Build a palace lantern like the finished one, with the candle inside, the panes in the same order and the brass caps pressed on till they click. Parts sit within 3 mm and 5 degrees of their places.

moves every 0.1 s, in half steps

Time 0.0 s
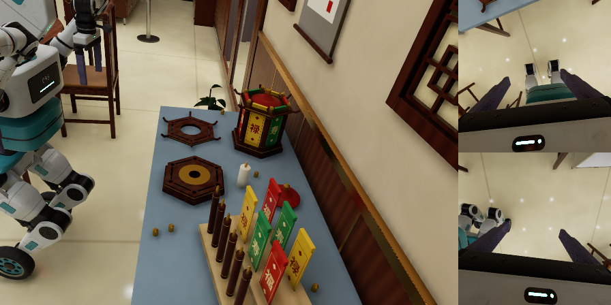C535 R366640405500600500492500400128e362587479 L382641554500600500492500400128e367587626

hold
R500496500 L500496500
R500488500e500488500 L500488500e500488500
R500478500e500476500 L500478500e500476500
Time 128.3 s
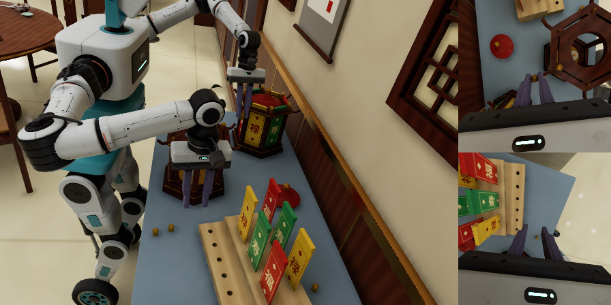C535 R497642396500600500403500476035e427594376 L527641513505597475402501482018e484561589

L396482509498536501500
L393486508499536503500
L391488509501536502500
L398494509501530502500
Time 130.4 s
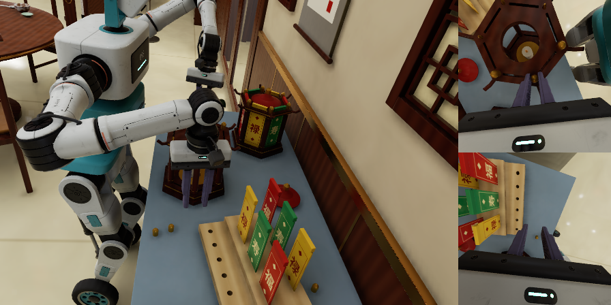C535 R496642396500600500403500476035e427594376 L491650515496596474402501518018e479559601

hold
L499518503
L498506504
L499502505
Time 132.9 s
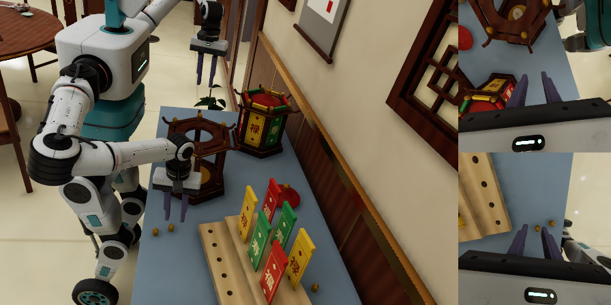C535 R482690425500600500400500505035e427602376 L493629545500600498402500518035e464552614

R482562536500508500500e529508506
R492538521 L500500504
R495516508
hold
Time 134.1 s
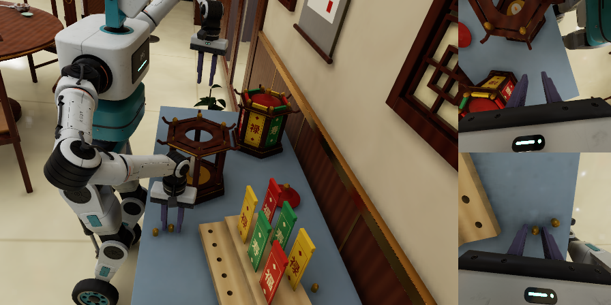C535 R480706429500600501400500508035e435607379 L493628546500600500402500518035e463552615

R499502498
hold
hold
R500500500500500500465
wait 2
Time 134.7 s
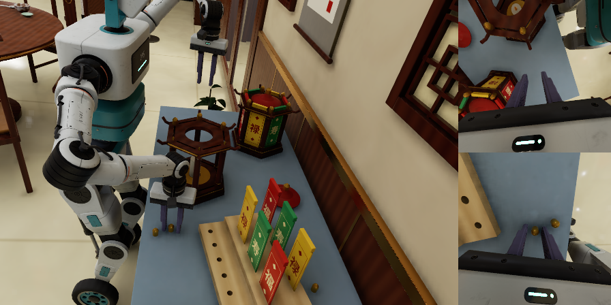C535 R480707429500600501400500508027e434607378 L493628546500600500402500518035e463552615

hold
hold
hold
R500482500
R500452500
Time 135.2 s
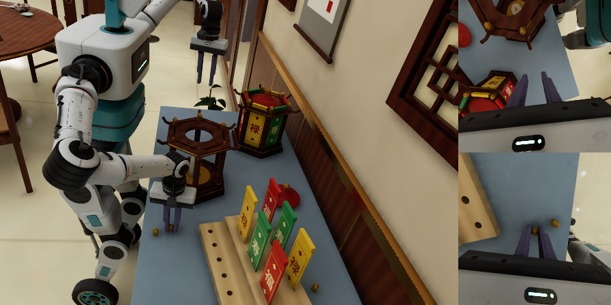C535 R480705429500600501400500508018e434606378 L493628546500600500402500518035e463552615

R499430510500504500500
R498418527500510500500
R494414541500514500500
R492412549501520502500
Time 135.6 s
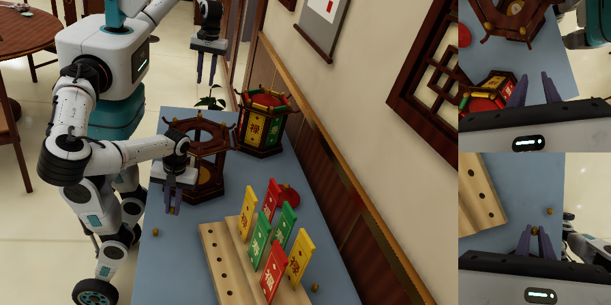C535 R479688434501600501401501515018e432603378 L493628546500600500402500518035e463552615

R491410552501526502500e533472508 Le498500501
R491410552499530503500
R493412551500530500500
R494414552500532500500
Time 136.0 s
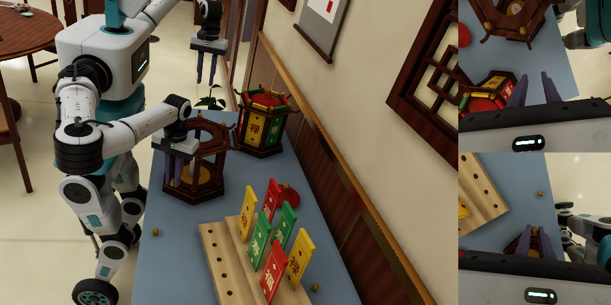C535 R478671444500600500406500533018e440596380 L493628546500600500402500518035e463552615

R491416552501534502500
R491416552501534502500
R493420551501534502500e544448530
R494432552501534502500
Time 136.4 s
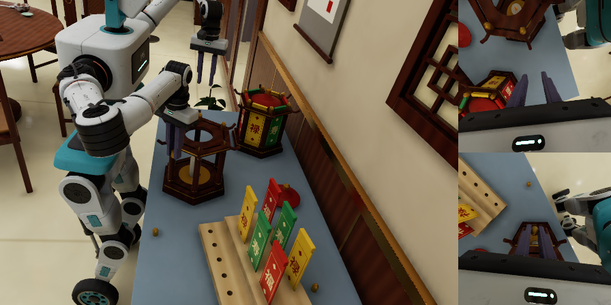C535 R476652455501600500417500555018e450587386 L493628546500600500402500518035e463551615

R493444558500534500500
R491452563500536500500
R491466563502534499500
R491488559503528501500
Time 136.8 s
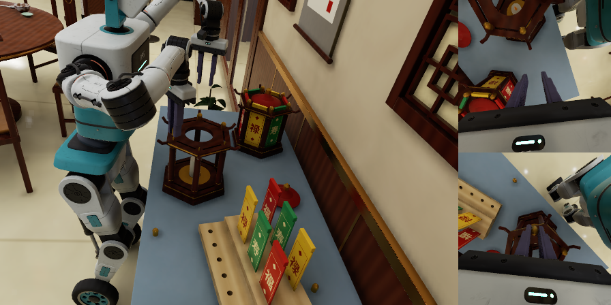C535 R474639470501600500436501577018e460577396 L493628546500600500402500518035e463551615

R492510545503520501500
R498524527500512500500
R499524514
hold
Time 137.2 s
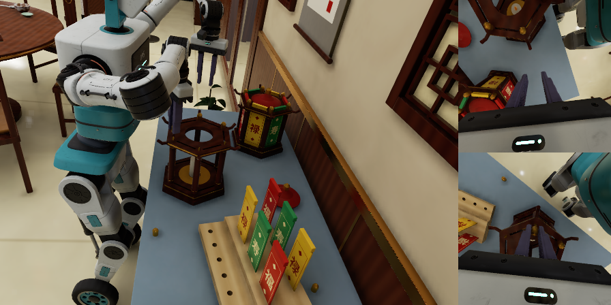C535 R473643477501600500445501583018e466576402 L493628546500600500402500518035e463551615

R498504501
hold
hold
R500510500
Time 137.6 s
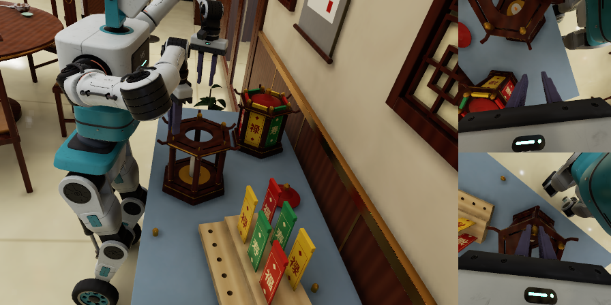C535 R473643477501600500444500583018e466576402 L493628546500600500402500518035e463551615

R500520500503500501500
R499524498
R499522498
R500522500e503504505
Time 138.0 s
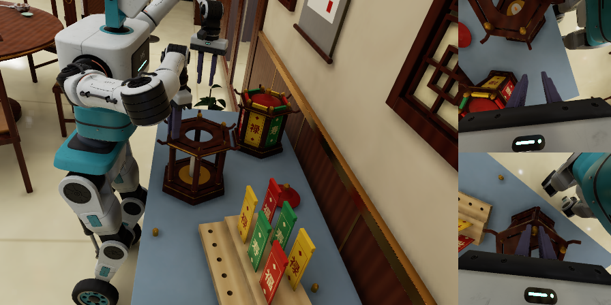C535 R472648477500600501444499583018e466579401 L493628546500600500402500518035e463551615

R500526500
R500526500
R500526500
R499528498
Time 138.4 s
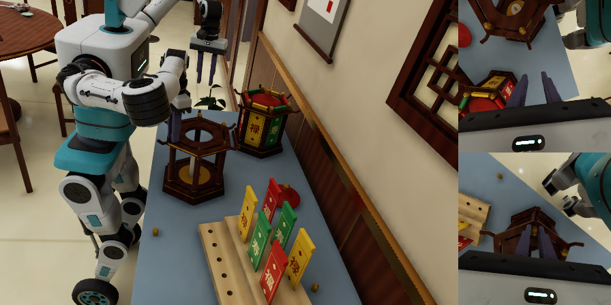C535 R473651477501600501445500583018e467580401 L492628546500600500402501518035e463551615

R498522497
R499510498
R497502499
R497500499
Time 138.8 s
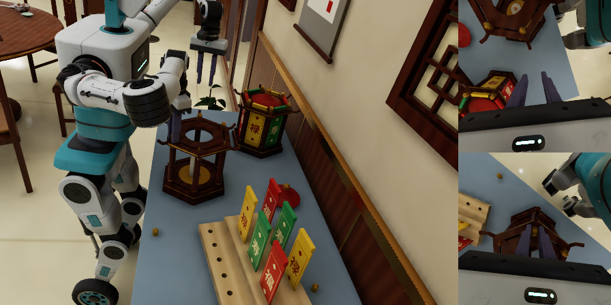C535 R473651477501600501444500583018e467580401 L493629546500600500402500518035e463552615

hold
hold
hold
R500500500499500503517
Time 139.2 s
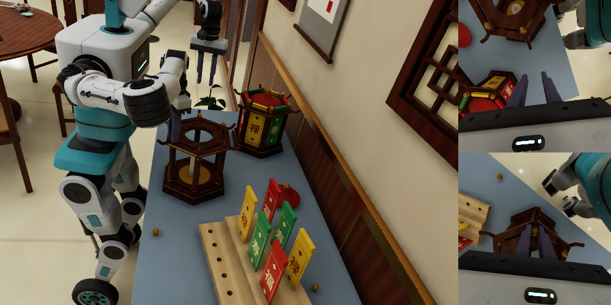C535 R472651477501600501444500583018e467580401 L493628546500600500402500518035e463552615

hold
R500500500500500500500
hold
hold
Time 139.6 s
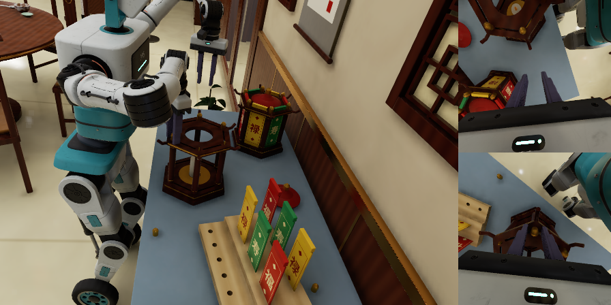C535 R472651477501600501444500583035e467580401 L493628546500600500402500518035e463551615

hold
R500494500
R500464500
R502434496
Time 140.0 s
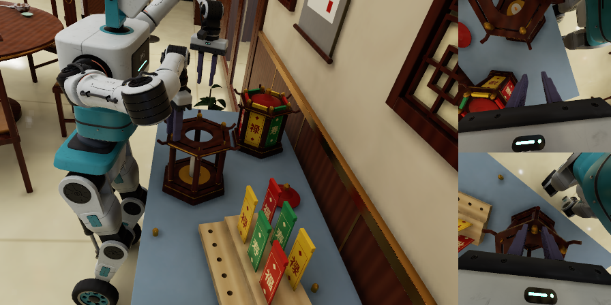C535 R473646477501600501444500583035e466578401 L493628546500600500402500518035e463551615

R503430482500498500500
R505444462500496500500
R506482440500490500500e449508454
R509520425500486500500e441532444
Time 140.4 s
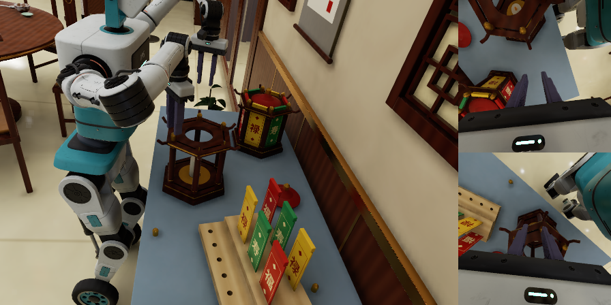C535 R474638467501600502440499580035e458576395 L493628546500600500402500518035e463552615

R508552420498484501500
R508572420497484499500
R506586424497482499500
R502594426498482501500
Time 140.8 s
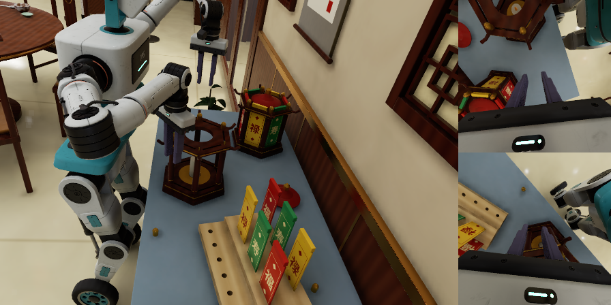C535 R476655450500600501430499572035e445589383 L493628546500600500402500518035e463552615

R499598428498482501500
R496598428499482498500
R489598427499484498500
R483596429499486498500
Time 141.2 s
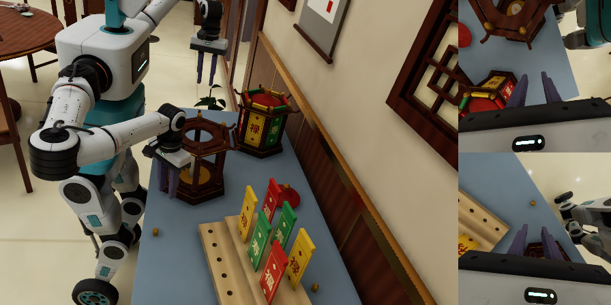C535 R474676434499600501422499562035e428599377 L493628546500600500402500518035e463552615

R477596434499486498500
R472592442497488499500
R477576462
R488556484
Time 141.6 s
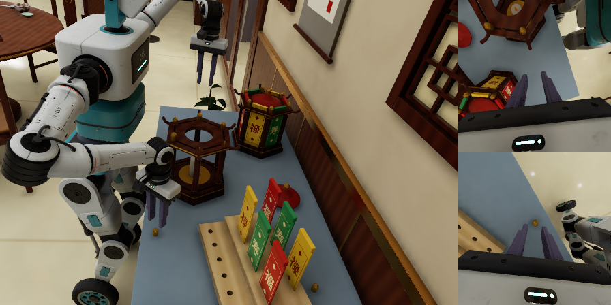C535 R469695424500600500418500557035e417603375 L493628546500600500402500518035e463552615

R497532495
hold
hold
hold
hold
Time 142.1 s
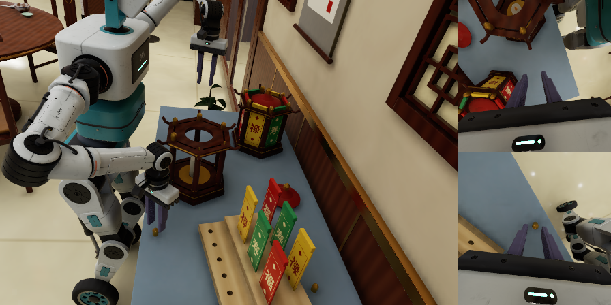C535 R469697423500600500418500557035e418603375 L493628546500600500402500518035e463552615

R498522501500498500500
R497544502
R497546502
R498534501
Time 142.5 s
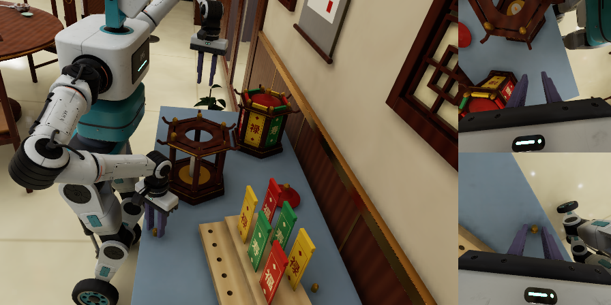C535 R468705424500600500417500556035e421605376 L493628546500600500402500518035e463552615

R500516500
R500504500
hold
hold
R500500500500500500465
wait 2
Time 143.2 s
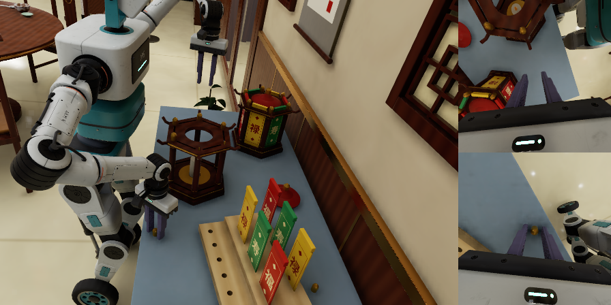C535 R468707424500600500417500556033e421605376 L493628546500600500402500518035e463552615

hold
hold
hold
R502480503
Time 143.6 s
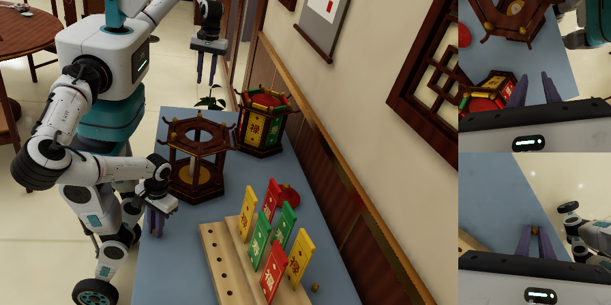C535 R468706424500600500417500556018e422605376 L493628546500600500402500518035e463552615

R506446510500498500500
R514416520500494500500
R520398530500490500500e512480500
R524392539500486500500e530478503 Le502494499
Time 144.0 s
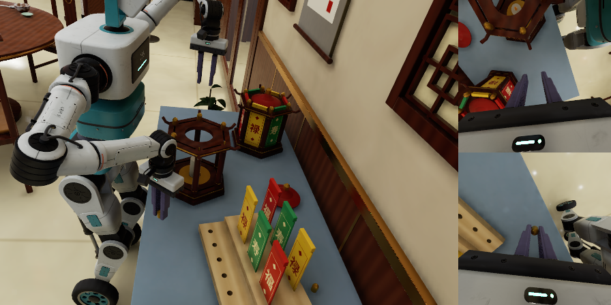C535 R472687429501600500414500552018e421602375 L493628546500600500402500518035e463551615

R527392542500482500500e544478507 Le499498498
R528394544501480502500e554476512
R527394545501478502500e560470515
R527394545500476500500e563464520
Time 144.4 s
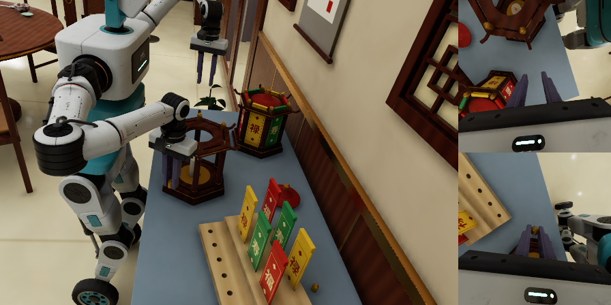C535 R477664438500600500407500538018e431597377 L493628546500600500402500518035e463551615

R528394544500476500500e563456523
R529406545500476500500
R530426547500474500500
R536444556501470502500
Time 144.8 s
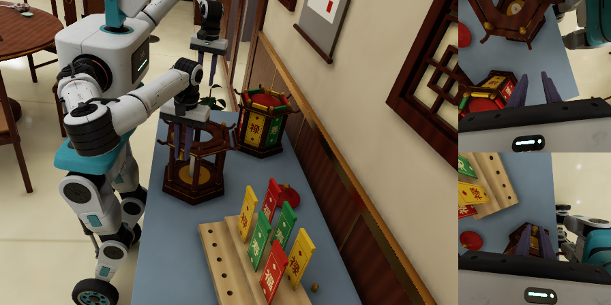C535 R484645449500600500402500519018e445588383 L493628546500600500402500518035e463551614

R547456570501464502500
R549470573500464500500
R542484566499472498500e561476552
R532502549501482497500e540488536
